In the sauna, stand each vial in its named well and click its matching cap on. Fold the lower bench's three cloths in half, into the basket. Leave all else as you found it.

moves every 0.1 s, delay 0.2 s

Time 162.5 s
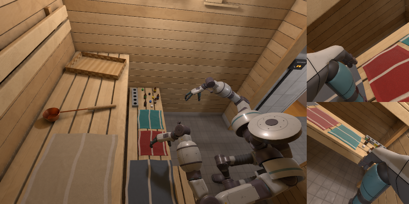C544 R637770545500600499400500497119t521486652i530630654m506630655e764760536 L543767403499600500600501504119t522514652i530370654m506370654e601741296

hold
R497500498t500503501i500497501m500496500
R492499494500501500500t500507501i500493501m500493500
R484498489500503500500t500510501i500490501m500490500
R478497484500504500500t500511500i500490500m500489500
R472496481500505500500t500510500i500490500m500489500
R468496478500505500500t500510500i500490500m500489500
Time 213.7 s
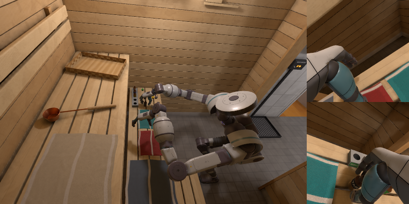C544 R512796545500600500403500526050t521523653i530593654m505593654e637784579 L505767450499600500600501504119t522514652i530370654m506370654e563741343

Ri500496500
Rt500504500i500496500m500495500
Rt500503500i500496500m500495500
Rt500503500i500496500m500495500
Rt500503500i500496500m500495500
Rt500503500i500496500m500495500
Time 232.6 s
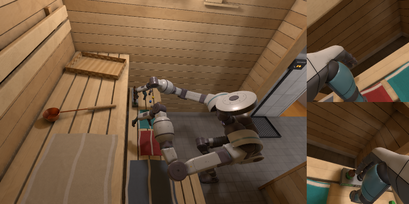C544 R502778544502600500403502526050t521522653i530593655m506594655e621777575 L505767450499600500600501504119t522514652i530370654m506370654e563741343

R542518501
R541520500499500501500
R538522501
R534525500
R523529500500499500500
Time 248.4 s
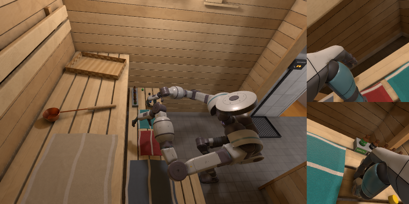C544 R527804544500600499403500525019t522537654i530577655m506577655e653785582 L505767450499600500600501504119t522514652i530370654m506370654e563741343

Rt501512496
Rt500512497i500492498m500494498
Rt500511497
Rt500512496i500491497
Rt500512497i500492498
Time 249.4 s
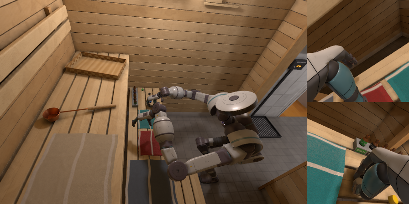C544 R527802544500600500403500526016t522539653i530575654m506576654e653784583 L505767450499600500600501504119t522514652i530370654m506370654e563741343

R490470511t500513497
R482475519
R475481527t499508498i500495499m500496499
R471486532t499507498i500496499
R470488535501501501500t499505499i500497499m500497499
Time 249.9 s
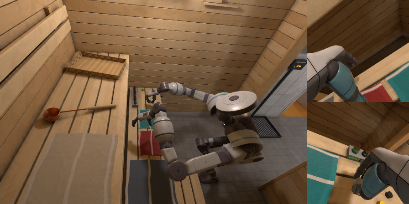C544 R522789549500600499403500525016t522540653i530576654m506576655e645778585 L505767450499600500600501504119t522514652i530370654m506370654e563741343

R469488535
R469488534
R469488534
R469488535i500498499
R469488535t500505499
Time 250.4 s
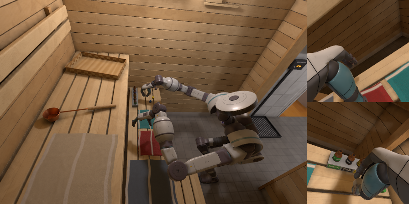C544 R507782567500600500403500526017t521538654i530576654m506576655e634773584 L505767450499600500600501504119t522514652i530370654m506370654e563741343

R469488535
R469490535
R469493535t500506498
R469496535t500507498
R470499534i500497499
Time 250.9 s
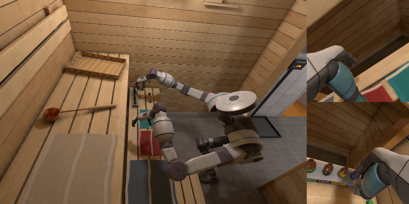C544 R491777585500600499403501525017t521538654i530576654m506576655e620767580 L505767450499600500600501504119t522514652i530370654m506370654e563741343

R472502531t500508498i500495499m501496498
R479507523t500510498i500494499m501495498
R487510514
R494511506m500495498
R498508502t500509497i499496498m500496498
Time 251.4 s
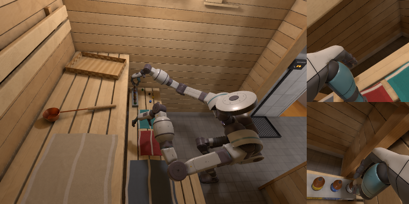C544 R478777599500600499403501525016t521539653i530575654m506576655e608763575 L505767450499600500600501504119t522514652i530370654m506370654e563741343

R500505500t500507498i499497499
Rt500505499i500498500m500497499
Rt500507499i500497500
Rt500509498i500496499m500496499
Rt500507498i500497499
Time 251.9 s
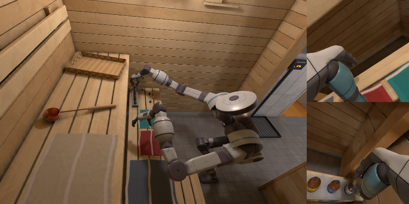C544 R477780600500600500403500525017t521538654i530576655m506576655e608764575 L505767450499600500600501504119t522514652i530370654m506370654e563741343

R500502500t500505499i500498499m500497499
R500503500t500503499i500499499
R500505500
R500505500
R500505500t500506499i500498500
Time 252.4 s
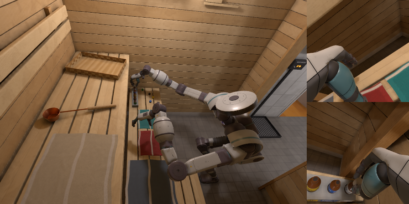C544 R477781600500600500403500525017t521538654i530576654m505576655e609764575 L505767450499600500600501504119t522514652i530370654m506370654e563741343

R500505500t500508498i500496499m501496498
R500505500t500509498i500495499
R500505500t500508498
R500505500t500507498i499497499
R500505500
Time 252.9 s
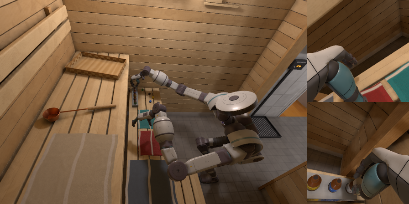C544 R477784600500600500403500525016t521539653i530576654m506576654e609765575 L505767450499600500600501504119t522514652i530370654m506370654e563741343

R500504500
R500503500
Rt500509498i500496499
Ri500495499
Rm500495498
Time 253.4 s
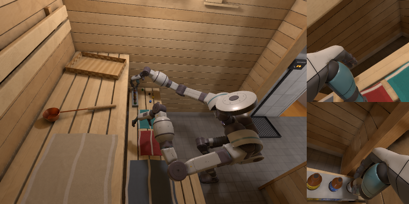C544 R477786601500600500403500525016t521539653i530576654m506576654e610766574 L505767450499600500600501504119t522514652i530370654m506370654e563741343

hold
Rt500508498i500496499
R499502500m500496499
Rt500507498i500497499
R500503500
R500504500t500506498
R500504500
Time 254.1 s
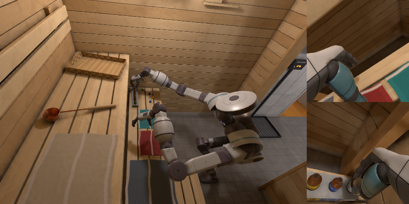C544 R477786600499600500403499525016t521539653i530575654m506576655e609766574 L505767450499600500600501504119t522514652i530370654m506370654e563741343

R500505500t500508498i500496499
Rt500510497i500495498m501496498
Rt500512497i499494498m501495498
Ri499494498
Rt500513497i499493498m500494498
Rt501516495i500491497m500493497
Rt502525492i500485495m500490496
Rt502526491i499484494
Rt502526491m501490496
hold
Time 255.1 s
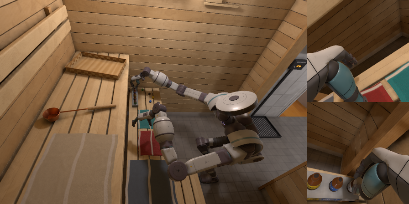C544 R477786600499600500403499525014t521540653i531574654m505575654e610766574 L505767450499600500600501504119t522514652i530370654m506370654e563741343

R500505500
hold
R500506500
R500507500
R500508500
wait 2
R500509500
R500510500
R500511500
R499512500
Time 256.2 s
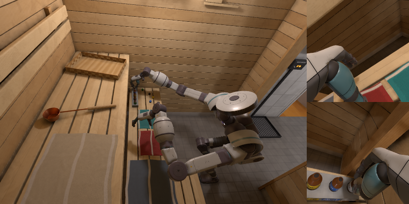C544 R477786600499600500403499525014t521540653i529574654m505575654e610767574 L505767450499600500600501504119t522514652i530370654m506370654e563741343

R499513500
hold
R500514500t503527490m501491497
hold
hold
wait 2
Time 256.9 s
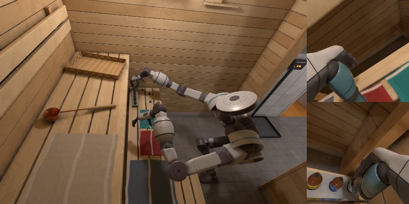C544 R477786600498600500403498525014t521541652i529575654m506576654e610767574 L506767450499600500600501504119t522514652i530370654m506370654e563741343

R499515500
R499516500
R499517500
R500518500
R500518500
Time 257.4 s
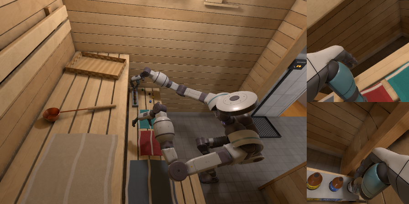C544 R477787600498600500403498526014t522541652i529575654m506575654e610767574 L506767450499600500600501504119t522514652i530370654m506370654e563741343

R499518500
R499518500
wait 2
R499519500
hold
R499521500
hold
R500522500
R500523500
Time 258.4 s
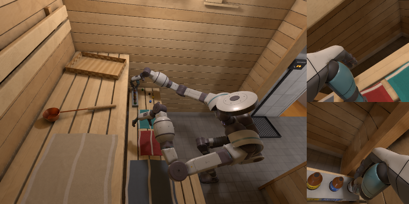C544 R477787600498600500403498526014t522541652i529575654m506576654e610767574 L506767450499600500600501504119t522514652i530370654m506370654e563741343

hold
hold
hold
R499517501t502523492i500486495m501492497
R499513501t502521494i500488496m501492498
R499509500t502519494m501493498
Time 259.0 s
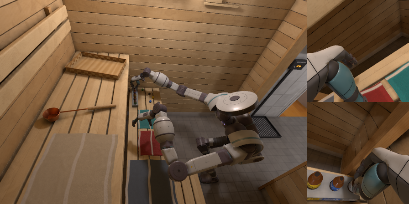C544 R477788600498600500403498525014t522541652i530575654m506576654e610768574 L506767450499600500600501504119t522514652i530370654m506370654e563741343

R499505500t502518495i499489497
R500502500t502517495i499490497
R500498500t501517495m500493498
R500497500t501516495i499491497m500494498
R499496500t501515496
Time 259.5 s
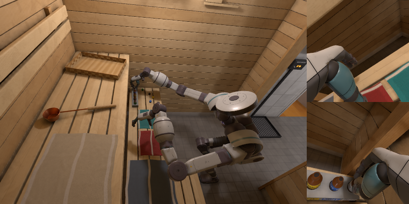C544 R477787600499600500403500525015t522540653i530575654m506576655e610767574 L505767450499600500600501504119t522514652i530370654m506370654e563741343

Rt501514496i500492497
R500498500
Rt501513497i500492498m501495498
Ri499493498
hold
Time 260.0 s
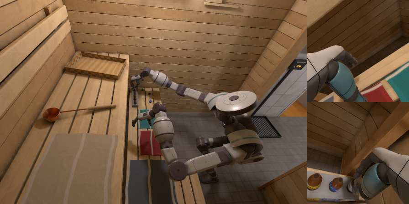C544 R477786600500600500403500525015t522540653i530575654m505576655e609766574 L505767450499600500600501504119t522514652i530370654m506370654e563741343

R500502500t500511497
R500503500t500510497i500494498
R500504500t500509497i500495498m500496498
R500504500
hold
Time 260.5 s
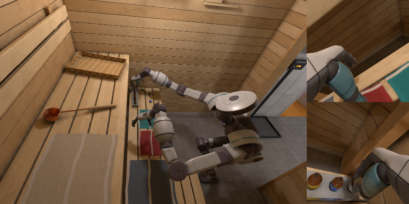C544 R477787600500600500403500525015t522540653i530575654m505577655e610767574 L505767450499600500600501504119t522514652i530370654m506370654e563741343

Rt500512497i499493498m501495498
Rt501515496i499491498m501494498
hold
Rt501511497i500493498m500495498
Rt500504499i500498499m500498499
Rt500499500i500500499m500500499
Ri500501500m500501500
Rt500499500i500501500m500501500
Rt500499500i500501500m500501500
Rt500497500i500503500m500503500
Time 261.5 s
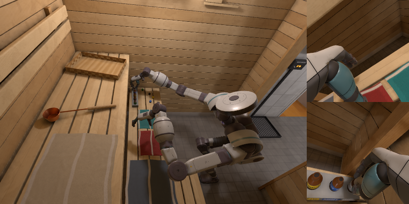C544 R477787600499600500403500525018t522539653i530577654m505578654e610767574 L505767450499600500600501504119t522514652i530370654m506370654e563741343

Rt500492500i499508500m501508500
Rt500489500i499512500m501510500
Rt500490500i500511500m500509500
Ri500505500
Rt500497500
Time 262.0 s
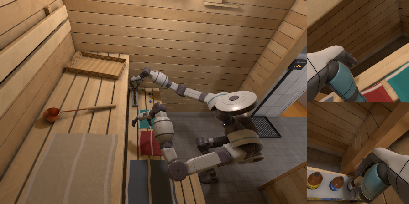C544 R477788600500600500403500525040t521528653i530589654m506588654e610767574 L505767450499600500600501504119t522514652i530370654m506370654e563741343

Rm500501500
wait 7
R500493500
R500485500
R501476499
R505474496
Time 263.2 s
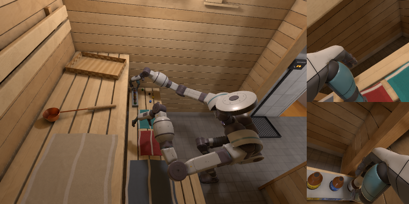C544 R477786600500600500403500525044t521526653i530590654m505591654e609766574 L505767450499600500600501504119t522514652i530370654m506370654e563741343

R513478489
R523486482
R531495476
R535500473
R535505472e535507516
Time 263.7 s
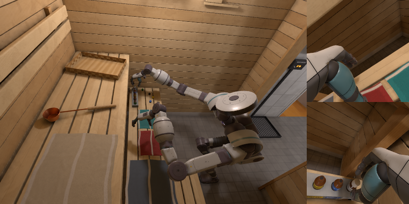C544 R484776595499600500403499526044t521526653i530590654m505591654e616766579 L505767450499600500600500504119t522514652i530370654m506370654e563741343

R535508472
R535512472
R535514472
R535516472
R535515472
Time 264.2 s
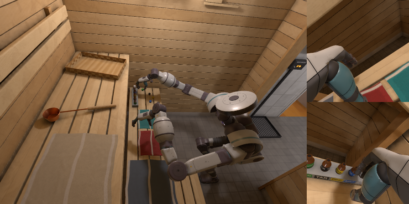C544 R502779581499600501403498526044t521526653i530590654m505591654e634770585 L505767450499600500600501504119t522514652i530370654m506370654e563741343

R535515472
R535516473
R532519475
R528522479
R519528485
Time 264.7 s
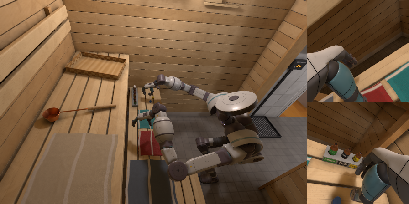C544 R519786567499600501404498526044t521526653i530590654m505591654e651774588 L505767450499600500600501504119t522514652i530370654m506370654e563741343

R510532492
R504531497
R501525499
R500517500
R500509500
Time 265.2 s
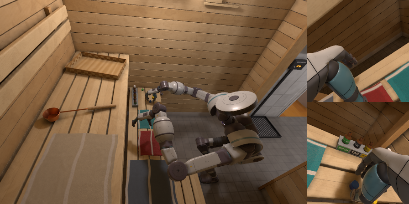C544 R526801562499600500404499526044t521526653i530590654m505591654e658780586 L505767450499600500600501504119t522514652i530370654m506370654e563741343

R500503500
R500501500
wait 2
Rt500503500i500498500m500497500
Rt500507500i500494500m500493500
Rt500510500i500491500m500490500
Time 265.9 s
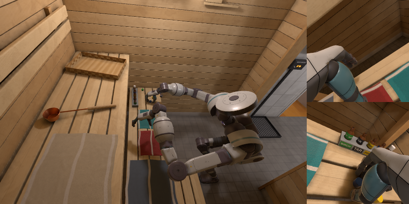C544 R526804562500600500403500526044t521525653i530590654m505591654e658781585 L505767450499600500600501504119t522514652i530370654m506370654e563741343

Rt500511500i500490500m500489500
Rt500510500i500491500m500495500
Rt500503500i500496500m500495500
Rt500504500i500497500
Rt500502499i500499500m500499500
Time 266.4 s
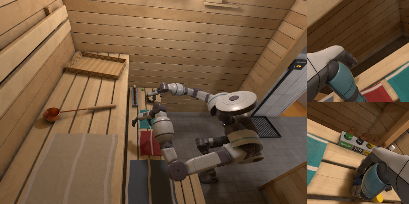C544 R526804562500600500403500526020t521537653i530578654m505578655e658781585 L505767450499600500600501504119t522514652i530370654m506370654e563741343

Rt501508498i500496499m501498499
Rt501513496i500493497m501497498
Ri500492497m500496498
Rt501513496i500492497m500495498
Rt501512497i500492498
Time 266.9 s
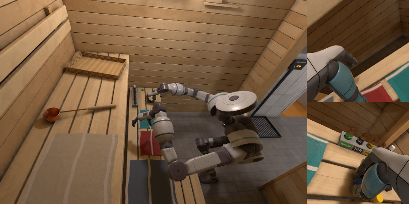C544 R526804562500600500404500526016t522539653i530576654m506577654e658781585 L505767450499600500600501504119t522514652i530370654m506370654e563741343

hold
hold
R500493500
R500486500
R499476500
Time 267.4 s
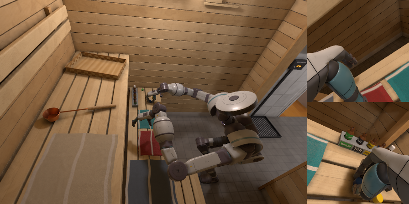C544 R526803562500600500404500526016t522540653i530576654m506577654e658781586 L505767450499600500600501504119t522514652i530370654m506370654e563741343

R497470501
R489468506
R480471511
R470477516
R464481518
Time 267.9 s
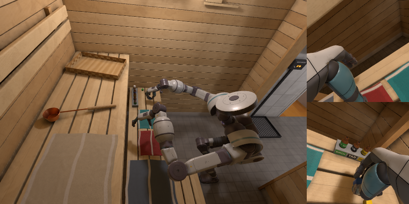C544 R522789564500600500403500526016t522540653i530576654m506577654e651775588 L505767450499600500600501504119t522514652i530370654m506370654e563741343

R462482520
R462483520500500500500
R462484520
R461486520
R461489521
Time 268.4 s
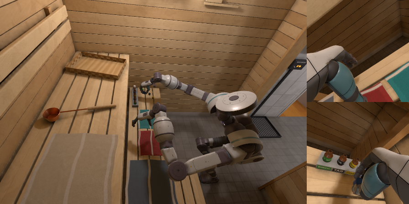C544 R503780574501600499403501526016t522540653i530576654m506577654e632770585 L505767450499600500600501504119t522514652i530370654m506370654e563741343

R460494521
R461498520
R463502518
R473507514
R484511509
